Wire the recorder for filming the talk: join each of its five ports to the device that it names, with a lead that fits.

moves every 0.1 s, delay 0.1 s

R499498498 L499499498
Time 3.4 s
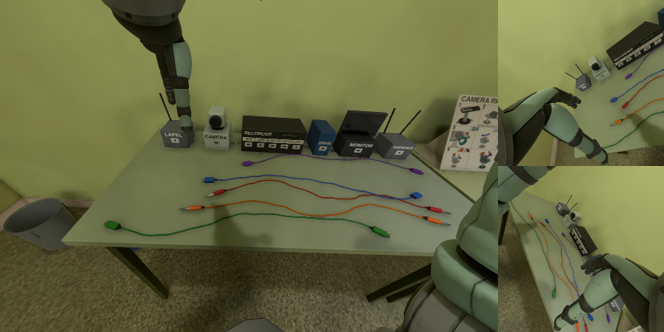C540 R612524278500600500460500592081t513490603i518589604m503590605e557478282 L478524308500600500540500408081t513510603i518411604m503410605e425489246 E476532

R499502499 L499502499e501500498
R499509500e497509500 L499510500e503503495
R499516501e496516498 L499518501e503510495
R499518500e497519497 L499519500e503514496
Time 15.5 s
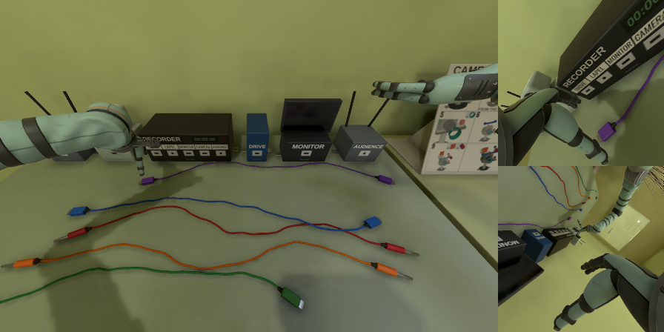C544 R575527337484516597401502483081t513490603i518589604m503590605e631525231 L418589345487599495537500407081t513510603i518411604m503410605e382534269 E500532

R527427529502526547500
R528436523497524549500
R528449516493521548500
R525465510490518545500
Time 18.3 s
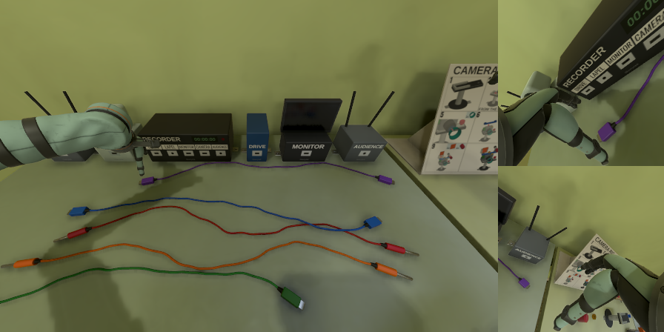C544 R618527329512599493552500585081t513490603i518589604m503590605e624518250 L418589345487599495537500407081t513510603i518411604m503410605e382534269 E500532

hold
hold
R499497498
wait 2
R500500499 Lm500501500
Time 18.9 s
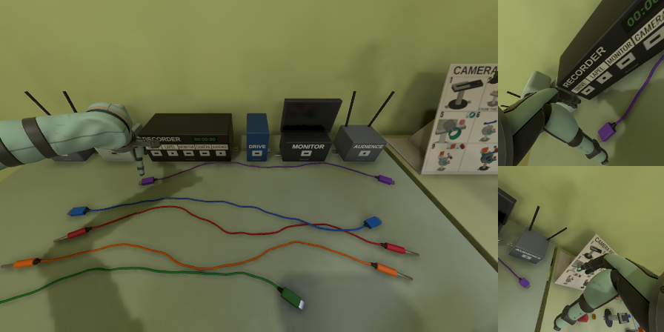C544 R618526328512599493552500585081t513490603i518589604m503590605e624518250 L418589345487599495537500407081t513510603i518411604m503410605e382534269 E500532

R500509502t500506501i500494501m500494500 Lt500494501i500506501m500506500
R500520505t500511501i500489501m500488500 Lt500489501i500511501m500512500
R500531509t500511501i500488501m500488500 Lt500488501i500512501m500512500
R500540511t500512500i500489500m500488500 Lt500488500i500511500m500512500
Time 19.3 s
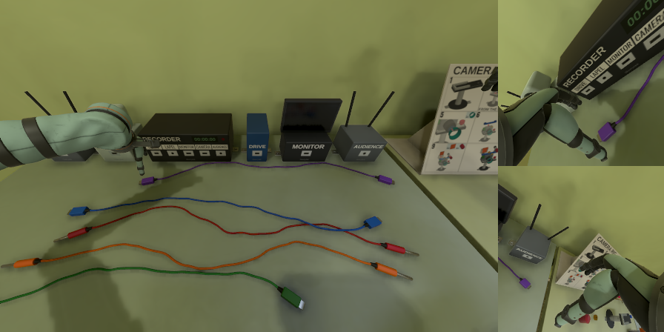C544 R618531330512599493552500585077t513495604i518583605m503584605e625520250 L418589345487599495537500407076t513505604i518417605m503416605e382534269 E500532

R500545513t500512500i500489500m500488500 Lt500489500i500511500m500512500
R499546513500500500500t500512500i500489500m500488500 Lt500489500i500511500m500511500
R499546513t500509500i500495500m500497500 Lt500490500i500505500m500503500
R500546513t500501500i500499500m500499500 Lt500499500i500501500m500501500
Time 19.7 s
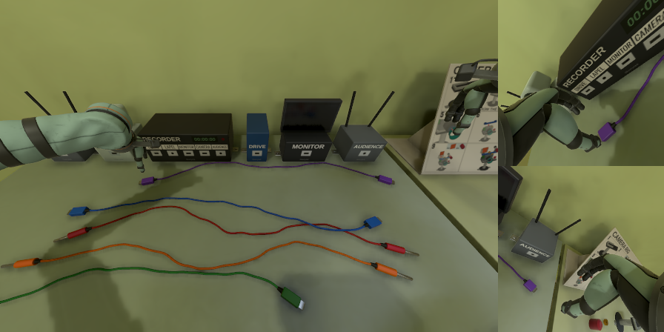C544 R618551336512599493552500585048t513509605i518569606m504569605e627524250 L418589345487599495537500407048t513492605i518431606m504431605e382534269 E500532

R500546513t500502500i500497500m500498500 Lt500499500i500502500m500501500
R499546513t501515497i500488498m500492498 Lt501487498i500511498m500507499
R500545513t500501500i500498500m500498500 Lt500499500i500502500m500502500
R500543513500501500500e495511517 Lt500492499i500505499m500504499
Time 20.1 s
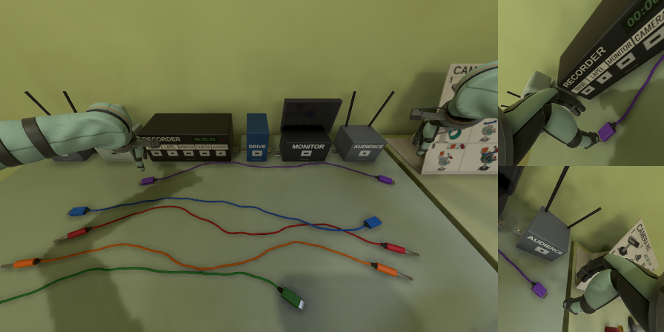C544 R618576343512599492552500585032t513518604i518561605m504564604e626531256 L418589345487599495537500407033t513483604i518438605m504435605e382534269 E500532

R500536511t499493501m500502501 Lt499505500i500495500m500499500
R499527508 Li500497500
R499515503t500499500
hold
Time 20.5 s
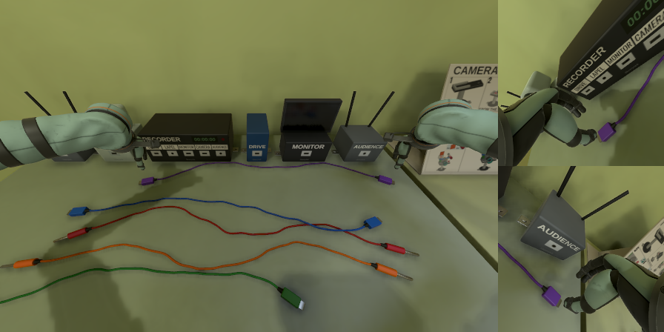C544 R618590348512599492553501585039t513513605i518565606m503566605e625534261 L418589345487599495537500407035t513484604i518436605m504436605e382534269 E500532

hold
hold
hold
hold
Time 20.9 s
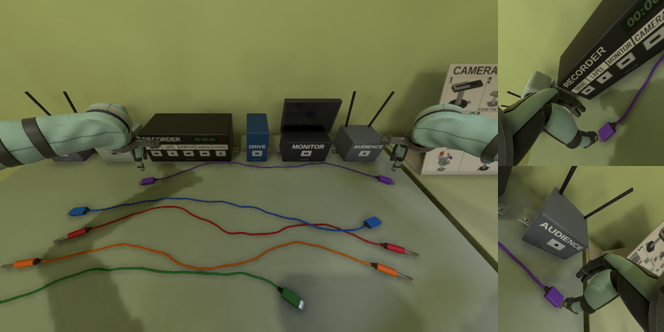C544 R618591348512599492553501585039t513513605i518565606m503565605e625535261 L418589345487599495537500407038t512486604i518435605m504435605e382534269 E500532

R500498500 L499499499
L499500499
hold
hold
hold
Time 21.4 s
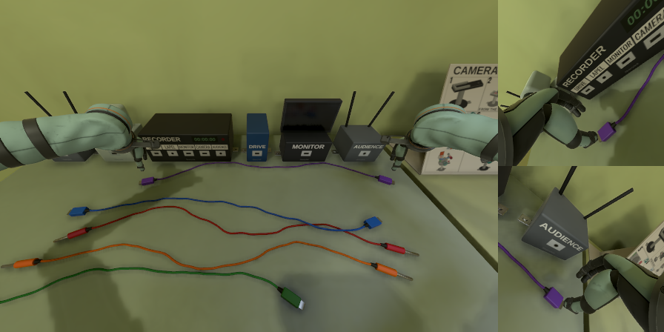C544 R618591348512599492553501585039t513513605i518565606m503565605e625535261 L417589345487599495537500407038t512486604i518435605m504435605e382534269 E500532

R499505497500499500500t500498500i500502500m500502500 L498506498500502500500t500503500i500497500m500497500
R499513495501498500500 L496515498500504500500
R499519494501497500500 L495522497500504500500
R499521495 L496525497501503499500
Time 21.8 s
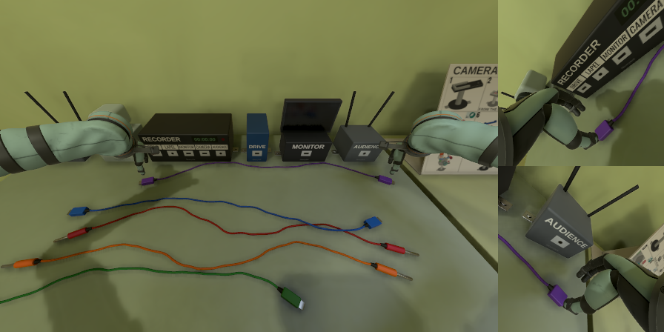C544 R617596347512599493551500586042t512512605i518566606m503567605e625536261 L416594345487599495533500406043t512488604i518433605m503433605e381536268 E500532

R499520497 L498523498
R499518499 L499520499500501500500
R500514499 L500516499
R500509499 L500510499
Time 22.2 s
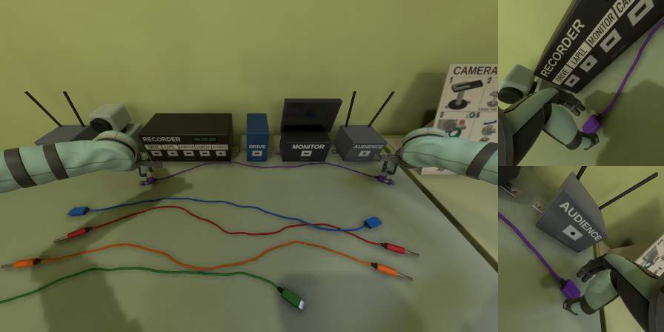C544 R617605347512599493550500587043t512512605i518567606m503567605e626539261 L415605344487599496531500405044t512489604i518432605m503432605e381541268 E500532

L499504498
R500499498
L500499499
hold
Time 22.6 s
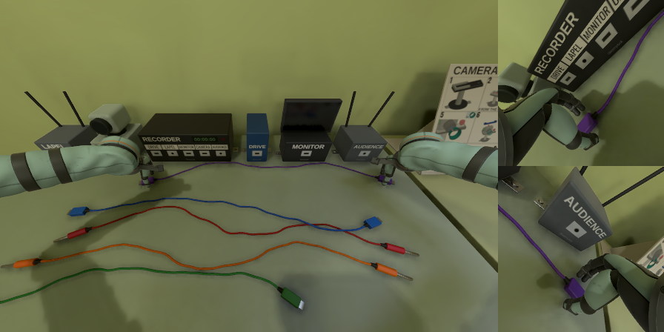C544 R617607346512599493550500587043t512512605i518567606m503567605e626540261 L415607344487599496531500405044t512489604i518432605m503432605e381542269 E500532

hold
R499500500 L500499499
R499501499 L500500499
R500501499 L500501499
R500501499 L499502499
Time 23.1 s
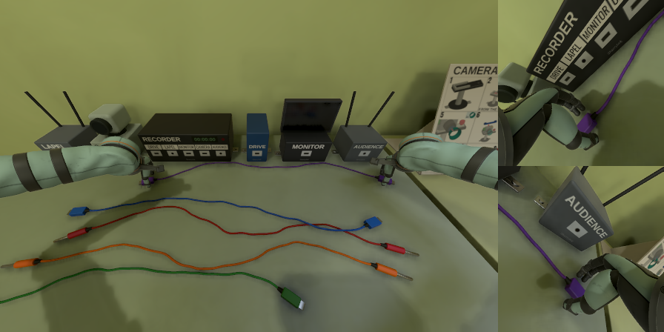C544 R617608346512599493550500587043t512512605i518567606m503567605e626540262 L416607344487599496531500405044t512489604i518432605m503432605e381542269 E500532

R500501499 L499502499
R500501499 L500501499
R500501499 L500501499
R499501498 L500502499
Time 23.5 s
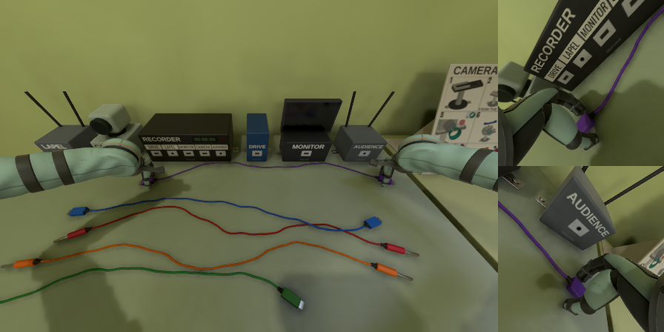C544 R617609347512599493550500587043t512512605i518567606m503567605e626541262 L415609344487599496531500405044t512489604i518432605m503432605e381543269 E500532

R499502499 L500502499
R500504499 L500502499
R500499499 L500499500
hold
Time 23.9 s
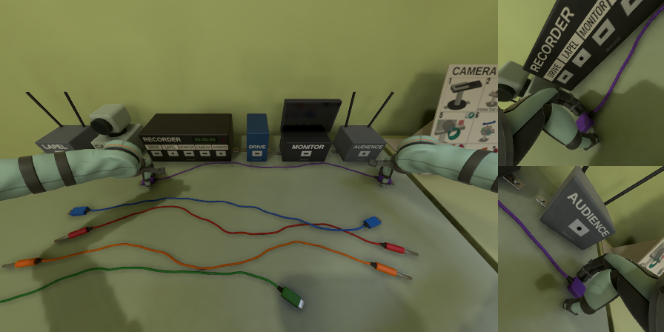C544 R617609347512599494550499587043t512512605i517567605m503567605e626541263 L415609345487599496531501405044t512489604i518432605m503432605e381544270 E500532

Li500500501
hold
L500499498
hold
